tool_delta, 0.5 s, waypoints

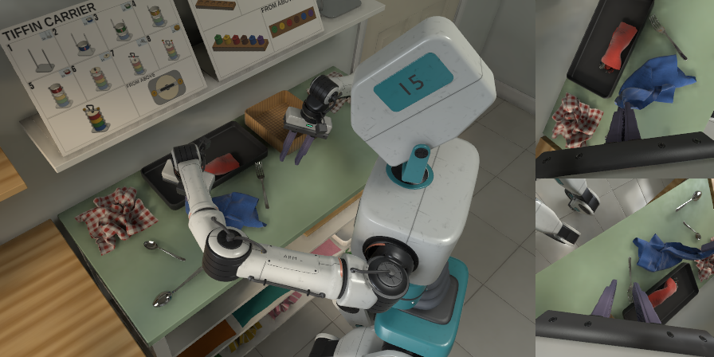R 72 995 991, -31 95 -4, -95 -31 2, 37. L -215 1027 863, -10 94 32, 95 19 -26, 2. Base. Camera 1942, 0 74 67, 100 0 0

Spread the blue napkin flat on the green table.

R517509506499502503500 L478469536500500531501 B500500500
